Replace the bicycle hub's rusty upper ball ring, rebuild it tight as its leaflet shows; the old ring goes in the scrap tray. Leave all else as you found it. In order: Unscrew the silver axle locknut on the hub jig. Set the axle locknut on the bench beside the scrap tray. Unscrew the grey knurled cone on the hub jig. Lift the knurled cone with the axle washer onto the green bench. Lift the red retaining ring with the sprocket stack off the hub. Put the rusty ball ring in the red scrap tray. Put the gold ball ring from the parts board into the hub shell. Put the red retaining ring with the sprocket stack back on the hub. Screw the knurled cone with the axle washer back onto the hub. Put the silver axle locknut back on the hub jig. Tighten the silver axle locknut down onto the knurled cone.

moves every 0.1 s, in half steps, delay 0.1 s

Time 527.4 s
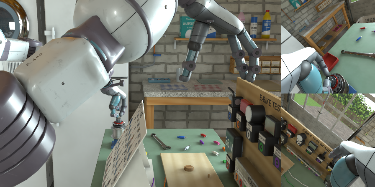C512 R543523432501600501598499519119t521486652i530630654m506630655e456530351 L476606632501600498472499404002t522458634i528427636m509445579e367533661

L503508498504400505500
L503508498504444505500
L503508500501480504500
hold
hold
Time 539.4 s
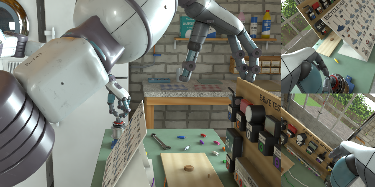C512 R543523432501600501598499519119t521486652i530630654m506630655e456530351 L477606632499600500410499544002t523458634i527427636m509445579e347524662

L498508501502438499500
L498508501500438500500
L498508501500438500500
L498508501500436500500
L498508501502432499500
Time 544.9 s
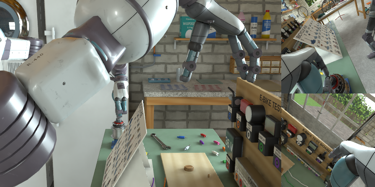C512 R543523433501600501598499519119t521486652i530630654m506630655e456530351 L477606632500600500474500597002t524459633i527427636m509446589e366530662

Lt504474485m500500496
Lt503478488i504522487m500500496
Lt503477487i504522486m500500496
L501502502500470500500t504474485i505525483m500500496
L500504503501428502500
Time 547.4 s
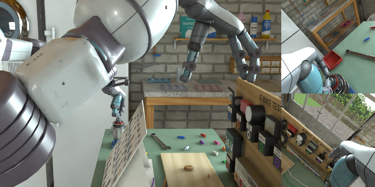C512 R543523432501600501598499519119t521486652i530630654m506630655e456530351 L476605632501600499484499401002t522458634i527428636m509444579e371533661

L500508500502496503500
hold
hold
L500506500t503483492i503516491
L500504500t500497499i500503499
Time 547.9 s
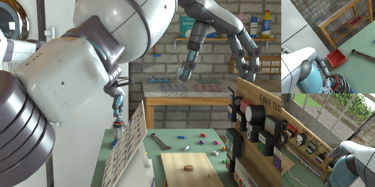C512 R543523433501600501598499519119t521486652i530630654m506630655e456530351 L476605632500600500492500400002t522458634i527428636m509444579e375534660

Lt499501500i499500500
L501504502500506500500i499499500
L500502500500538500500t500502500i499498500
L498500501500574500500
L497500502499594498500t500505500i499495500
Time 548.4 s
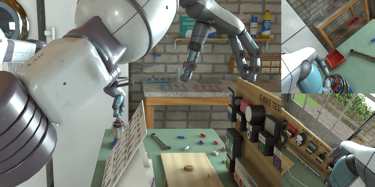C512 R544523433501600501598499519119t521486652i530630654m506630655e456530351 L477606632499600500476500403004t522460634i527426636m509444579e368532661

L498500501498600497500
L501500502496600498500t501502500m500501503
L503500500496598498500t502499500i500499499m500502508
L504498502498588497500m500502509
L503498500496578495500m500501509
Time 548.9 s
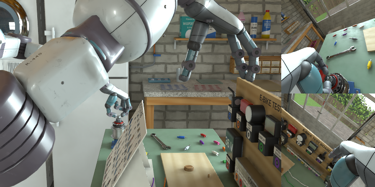C512 R543522433501600501598499519119t521486652i530630654m506630655e456530351 L476606632498600501414499448009t523463634i527422636m509445583e350526662

L501498502495572496500t501499500m500500506
L501498502496566498500
L501498502498562497500
L503500500496560498500m500500501
L503500500497560500500i500501500
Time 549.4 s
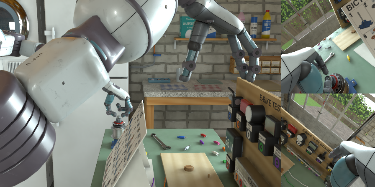C512 R543523433501600501598499519119t521486652i530630654m506630655e456530351 L476606632499600501400499509008t524462634i527422636m509446592e344523662

L504498499497560500500
L504498499497560500500
L503498500497552500500
L502500499498542501500e528504502
L500500500498526501500t500496500i500504500
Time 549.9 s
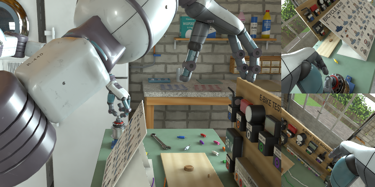C512 R543523433501600501598499519119t521486652i530630654m506630655e456530351 L477606632500600500417500556007t524462634i527423635m509446593e348525662

Lt500495500i500505500
L499502498i501505500
Lt500501499i501505500
Lt500500499i500501500
Lt501489494i501510494m500500498
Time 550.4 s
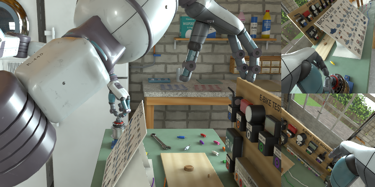C512 R543523433501600501598499519119t521486652i530630654m506630655e456530351 L477606632500600500424500565002t524460634i527428636m509446593e351525662

Lt503479489i504517488m500501496
Lt504473485i505523484
Lm500500496
Lt504472485i505525484m500500496
Li505525483m500500496
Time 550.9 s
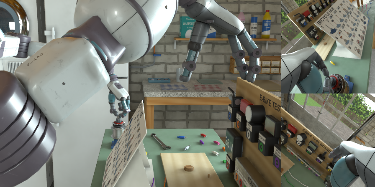C512 R543523433501600501598499519119t521486652i530630654m506630655e456530351 L477606632500600500424500565001t524459634i527428636m509447587e351525662

Lt504473484m500500496
hold
L500502500500486500500m500500496
L500502500500462500500
L500504500500444500500
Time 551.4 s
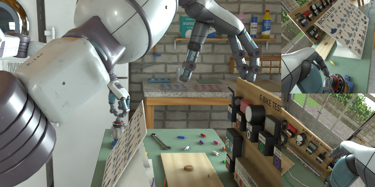C512 R543523433501600501598499519119t521486652i530630654m506630655e456530351 L477606632500600500422500563001t524458634i528428636m509446582e350525662

L500504503500438500500m500498498
L498504501500438500500
L498506501502440499500
L498506501502440499500
L498508501500438500500
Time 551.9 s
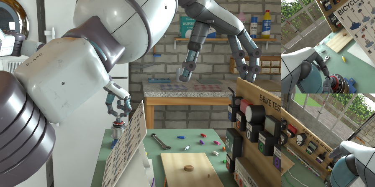C512 R543523433501600501598499519119t521486652i530630654m506630655e456530351 L477605632500600500401500517002t523458634i528428636m509445579e344523662

L498508501500434500500
L498508501500432500500
L498508501503424500500
L497508500501414502500
L497508500501404502500e574524500
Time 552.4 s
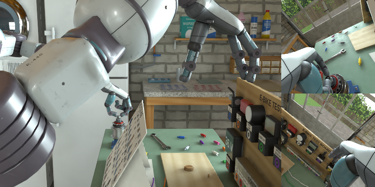C512 R543523433501600501598499519119t521486652i530630654m506630655e456530351 L477605632500600499408500460002t523458634i528428636m509445579e347524662

L497508500501398502500e592528498
L497508500502396503500e606534493
L499508498502396503500e614536487
L499508498502396503500
L499508498502396503500
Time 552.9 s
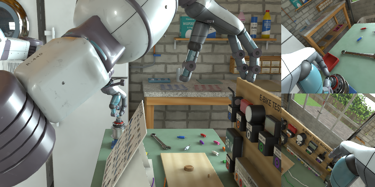C512 R543523432501600501598499519119t521486652i530630654m506630655e456530351 L476605632502600499481499402002t523458634i528428636m509445579e373533660

L499506498504416505500
L500506497502456506500
hold
hold
L500506500501500502500t506475485i504524483
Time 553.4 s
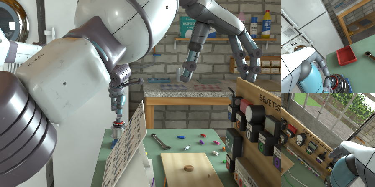C512 R544523433501600501598499520119t521486652i530630654m506630655e456530351 L476605632501600500528500404002t523458634i528428636m509445579e383537658

Lt506478488i504521486m500499499
Lt505482491i503517489
L500504500t504485493i502514492
L500492500t504487494i503513493
L501476502t503488494i502511493
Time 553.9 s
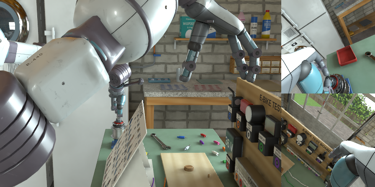C512 R543523433501600501598499519119t521486652i530630654m506630655e456530351 L476605632500600500528500404003t525459634i527428636m509444578e383537658

L501458504i502510494
L498450511500502500500t502489495
L493456537500506500500t501490495i502509495e468474511
L486466569500510500500e449468515
L482478597500510500500e433468516
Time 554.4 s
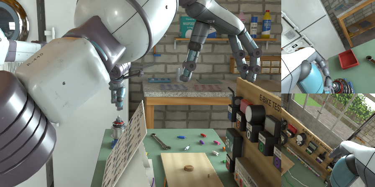C512 R544523432501600501598499519119t521486652i530630654m506630655e456530351 L475595637500600500525500403003t526459635i528428636m509444578e378532660

L477492608498512501500i501508496
L478502612499512498500
L478518610499512498500
L482544595502512499500t501491495
L485570578502512499500
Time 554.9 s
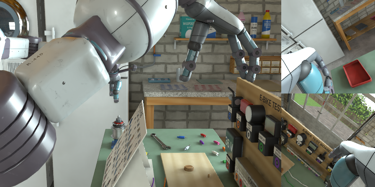C512 R543523433501600501598499520119t521486652i530630654m506630655e456530351 L470595662500600499516499401003t526459635i527428636m509444578e363528662

L489596557502512499500
L492606543500512497500
L493612525500512497500
L495612514500512497500e506516498
L499604506500510497500
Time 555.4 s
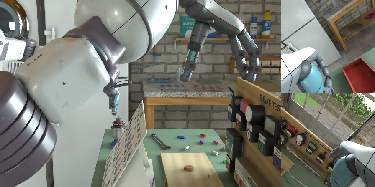C512 R543523433501600501598499519119t521486652i530630654m506630655e456530351 L467617676499600499505500400003t526460635i527428636m509444578e358531662

L501588502500508497500
L499570498
L499548498502502499500
L500522500
L499508498
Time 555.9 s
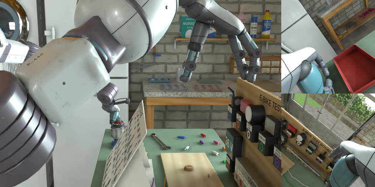C512 R543523433501600501598499519119t521486652i530630654m506630655e456530351 L467638677500600500499500400003t526460635i527428636m509444578e362535661

hold
hold
hold
L500504500
L500508500
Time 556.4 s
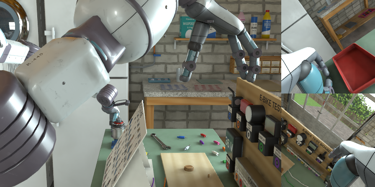C512 R543523433501600501598499519119t521486652i530630654m506630655e456530351 L467639677500600500499500400003t526460635i527428636m509444578e362536661

L500510500
L502508499
L502508499
L500508500
L500500500
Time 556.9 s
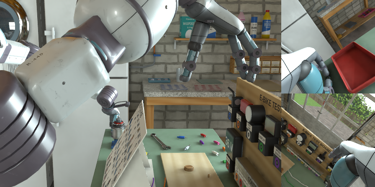C512 R543523433501600501598499519119t521486652i530630654m506630655e456530351 L467640677500600500499500400003t526460634i527428636m509444578e363536661

hold
Lt500491496
hold
hold
hold
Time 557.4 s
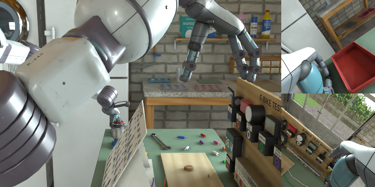C512 R543523433501600501598499519119t521486652i530630654m506630655e456530351 L467640677500600500499500400003t525459634i527428636m509444578e363536661

Li501507496
Lt500496498i500503498
Lt500501500i501500500
L500498500i500499500
L500488500
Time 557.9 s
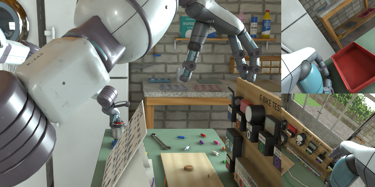C512 R543523433501600501598499519119t521486652i530630654m506630655e456530351 L467640677500600500499500400004t525460634i527428636m509444578e363537661

L500474500500502500500i499498500m500501502
L499456498500514500500t500503500i499495500m500502508
L499440498500530500500t500506500i499492500m500502509
L499422498500546500500t499508500i499491500m500501509
L501410494497556500500t499504499m500500507
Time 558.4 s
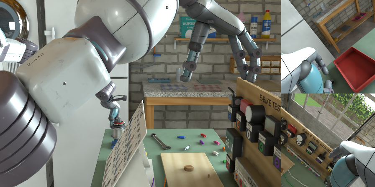C512 R544523433501600501598499519119t521486652i530630654m506630655e456530351 L467630677500600501485501401010t525464634i526421636m509446586e358533662

L500404490497562500500
L502402486499564498500
L506404478499564498500m500500501
L508408470497564500500
L510414456497562500500m500500501
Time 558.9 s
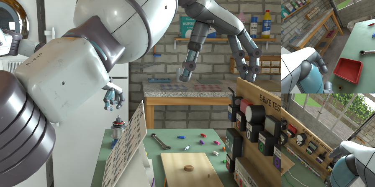C512 R543523433501600501598499519119t521486652i530630654m506630655e456530351 L468606673499600501436500423015t524467633i526416636m509446592e340522662

L512424442499562498500
L516448424497564500500
L518472413497564500500
L522490405497564500500
L523502402497564500500
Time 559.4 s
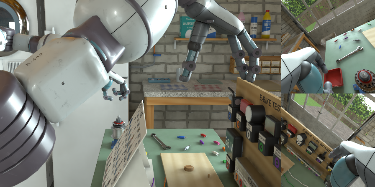C512 R543523433501600501598499519119t521486652i530630654m506630655e456530351 L471592655500600502405500469015t524467633i526416636m509446593e334518661

L522512405496564501500
L519524410496562501500
L516546429497554500500
L512562455497544500500
L505564479496526501500
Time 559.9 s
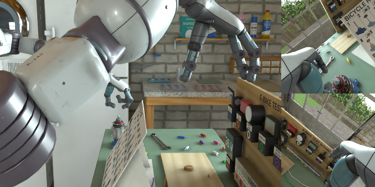C512 R543523433501600501598499519119t521486652i530630654m506630655e456530351 L477598634500600502402500521015t524467633i526416636m509446593e341521662

L501552494
L500538500
L499528498
L499516498
Lt500499500i500502499
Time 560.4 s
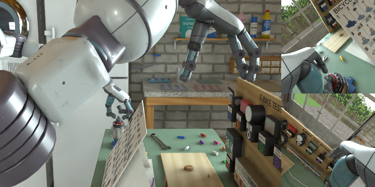C512 R543523433501600501598499519119t521486652i530630654m506630655e456530351 L477609632500600500404500528015t524467633i526416636m509446593e345525662

Lt501495500i501506499
Li501505500
Lt500497500i500505500
Lt500503500i500505500
Li501505500
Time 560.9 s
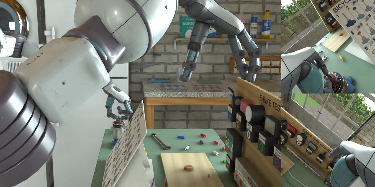C512 R543523433501600501598499519119t521486652i530630654m506630655e456530351 L477609632500600500404500528008t524463633i526423635m509446593e345525662

Li500502500
Lt500498499i500502498m500500499
Lt500496499i500502498m500500497
Lt500496499i500503499m500500496
Lt500497499m500500496
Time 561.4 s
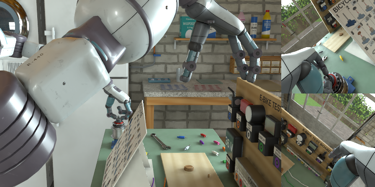C512 R543523433501600501598499519119t521486652i530630654m506630655e456530351 L477609632500600500404500528008t524464633i527425635m509446591e345525662

Lt500496499i501505498m500500497
Lt500495499i501506498m500500497
Lt500494498i501507497m500500497
hold
Lt501493498i502508497m500500498
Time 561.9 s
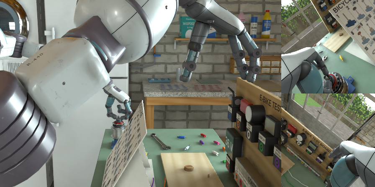C512 R543523433501600501598499519119t521486652i530630654m506630655e456530351 L477609632500600500404500528008t524463633i527425636m509446584e345525662

Lt501492497i502509496m500499498
hold
L500502500500502500500t500491497i501510496m500500498
hold
Lt501490496i502511495m500500498
hold
L498502501500496500500t501489495i502512494m500499498
L497502500500478500500
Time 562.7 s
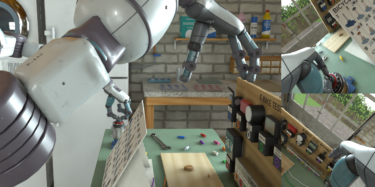C512 R543523433501600501598499519119t521486652i530630654m506630655e456530351 L477609632500600500404500528008t525463633i527425636m509445581e345525662

L497502500500456500500
L497504502500444500500
L497504502503442500500
L497504502503442500500t504488495m500500499
L497502502502446499500
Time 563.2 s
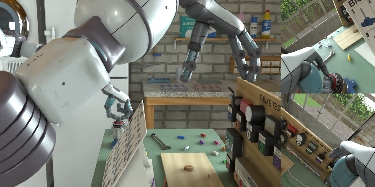C512 R543523432501600501598499519119t521486652i530630654m506630655e456530351 L477609632500600500400500494008t522463633i526425636m509444580e344524662

L497502502500464500500
L498502501500484500500
hold
hold
L500500500
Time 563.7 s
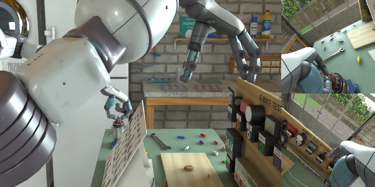C512 R543523433501600501598499519119t521486652i530630654m506630655e456530351 L477609632500600500405500468008t524463633i526425636m509444579e346525662

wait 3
L498502501t502490496i502510495
Lt501496498i501504498
Lt500501500i500499500
L499504498
Lt500502500
L498506497i500499500
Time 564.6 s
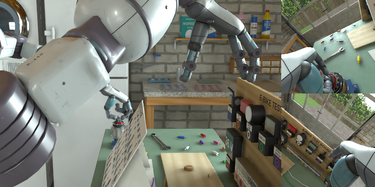C512 R543523433501600501598499519119t521486652i530630654m506630655e456530351 L477609632500600500405500468010t524464633i527424636m509444579e346526662

L490504483t500503500i500497500
L483502470t500503500i499496500
L485500486t500501500i499498500
L488500514
L485500533i500503498
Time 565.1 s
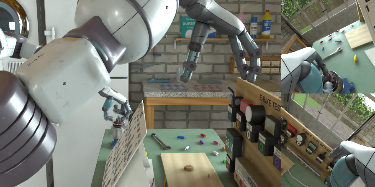C512 R544523432501600501598499519119t521486652i530630654m506630655e456530351 L475610629500600500405500469016t524467633i525416637m509444579e345525662

L485502541i500505498
L510502537i501507498
L538504525i501507498
L542500500i500502499m500500501
L524500475t500499500i500498500m500501506
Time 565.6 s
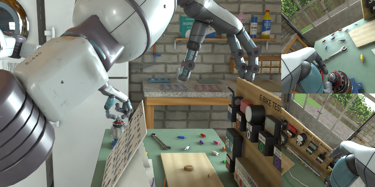C512 R543522433501600501598499520119t521486652i530630654m506630655e456530351 L478610637500600500405500468015t523468634i526422635m509444579e345525662

L517498463t502496499m500501507
L517500458i500498501
L493500460t510496498
L469500468t512495497m500500501
L468504496t505497498m500500502
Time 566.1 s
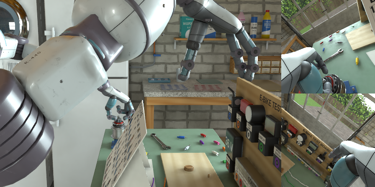C512 R543522433501600501598499519119t521486652i530630654m506630655e456529351 L477610629500600500405500469013t524466634i526419635m509445586e348527662

L479498522t499500500m500500504
L484498536m500500504
L486500545t498501501m500500503
L510500552
L534502554t499500500i497502499
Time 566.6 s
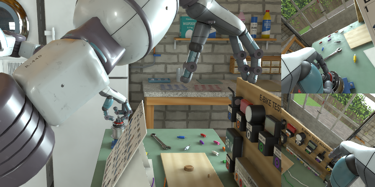C512 R544523431501600501598499519119t521486652i530630654m506630655e456530350 L475609630500600500404500471013t525465633i528417636m509445591e344524662

L533504515i498502499
L519502482m500500501
L519498462i500500499
L518498457t504497499i500499500
L495500462t507495498
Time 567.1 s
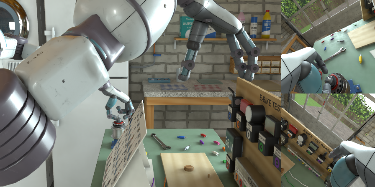C512 R543522433501600501598499520119t521486652i530630654m506630655e457530351 L479609632500600500405500468016t520469635i526419635m509445592e348528662

L468504476t506494497
L464504501
L478498524t499500500i500501500
L486496535t498501501i500501500m500500501
L487500539i500504499
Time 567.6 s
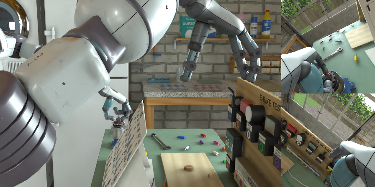C512 R543523432501600501598499519119t521486652i530630654m506630655e456530350 L475610631500600500405500469013t525464633i526415637m509445592e345525662

L512502531i500505498
L540504521i500505499
L542500500
L522500479i500499500
L516498464t503496498i500499500
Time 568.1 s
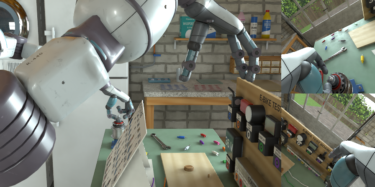C512 R543523433501600501598499520119t521486652i530630654m506630655e457530351 L478610636499600500405499468015t519468635i526420635m509445593e347527662

L517500458t506496498
L495500462t508495497
L471504474t508494497
L467504502t503497498
L476500525t499500500
